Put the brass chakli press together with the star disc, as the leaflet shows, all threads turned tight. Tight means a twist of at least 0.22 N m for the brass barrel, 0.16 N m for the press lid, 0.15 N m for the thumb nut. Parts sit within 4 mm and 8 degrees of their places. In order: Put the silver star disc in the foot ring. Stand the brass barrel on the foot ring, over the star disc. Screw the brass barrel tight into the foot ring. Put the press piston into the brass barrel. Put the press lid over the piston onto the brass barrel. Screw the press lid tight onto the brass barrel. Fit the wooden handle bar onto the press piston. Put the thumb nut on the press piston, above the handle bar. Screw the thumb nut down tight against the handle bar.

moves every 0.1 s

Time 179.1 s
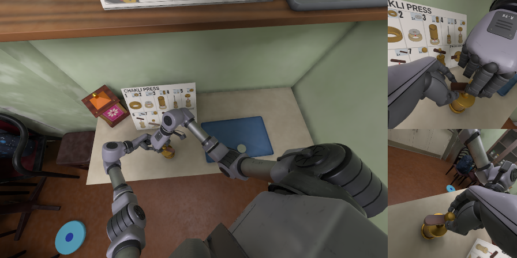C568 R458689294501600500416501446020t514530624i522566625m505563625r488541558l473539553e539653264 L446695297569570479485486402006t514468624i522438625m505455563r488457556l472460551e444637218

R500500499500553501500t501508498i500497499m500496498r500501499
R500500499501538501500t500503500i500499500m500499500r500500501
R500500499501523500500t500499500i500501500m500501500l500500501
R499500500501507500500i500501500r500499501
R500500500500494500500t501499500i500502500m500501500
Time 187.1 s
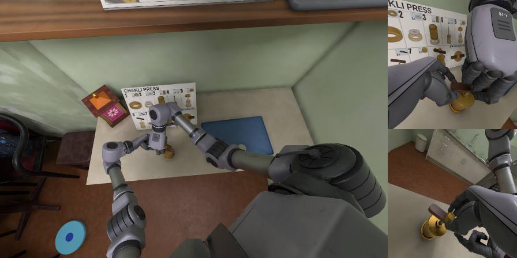C568 R458689294500600500478500402020t515530624i522566625m505564625r489540565l473538558e524645275 L446695297569570479485486402006t514468624i522438625m505455563r488457556l472460551e445637218

R500500499500527500500t500511497i500494499m500495498r500500497l500500498
R500500499500545500500r500500497l500500498 Lt508471487
R501500499500554500500l500500498
R500500499500556500500r500500497l500500498
R500500499500556501500
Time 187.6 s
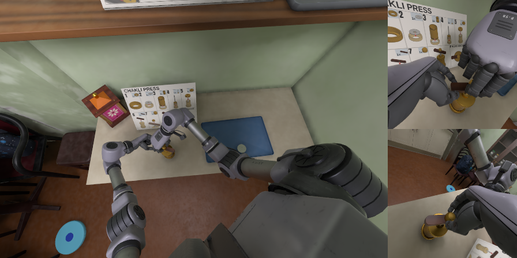C568 R458689293501600500416500446019t514531624i522565625m505564625r489540561l473538555e539653264 L446695297569570479485486402006t515468624i522438625m505455563r488457556l472460551e444637218

R500500499501553501500t502508498i500496499m500496499l500500499
R500500499501538500500t501503500i500499500m500499500r500500501
R499500500500522500500t500499500i500501500m500501500l500500501
R499500501500506500500
R500500501501493500500i500501500m500501500 Lt506470487i497531483
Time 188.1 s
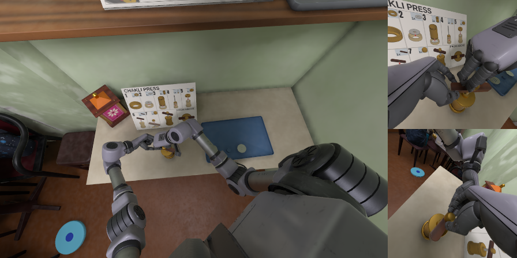C568 R458689293500600499400500502022t514528625i522566625m505565625r489540560l473538555e546656250 L446695297569570479485486402006t515468624i522438625m505455563r488457556l472460551e444637218

R500501500501473500500t500500499i500502500m500501500
R500501500500455500500t500498500i500503500m500503500
R499499502499447500500t500497500
R499499501499444500500t501501500i500498500m500498500r500500506l500500505 Lt507469486i498532483
R499499500500443500500i500499500m500499500
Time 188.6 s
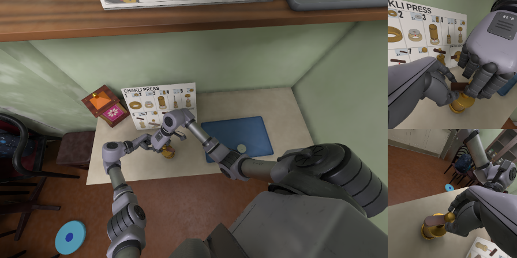C568 R458689294500600500427500432027t514526624i522568625m505568625r489540562l473538556e536652267 L446695297569570479485486402006t515468624i522438625m505455563r488457556l472460551e444637218

R500499500500446500500t502507498i500497499m500497499r500500503l500500503
R500499500499460500500t501503500i500498500m500498500r500500501l500500501
R500499500499479499500t501501500i500499500m500499500
Rt500504500i500497500m500498500r500500499l500500499
R500500499500505500500t500509498i500495499m500497499r500500497l500500497
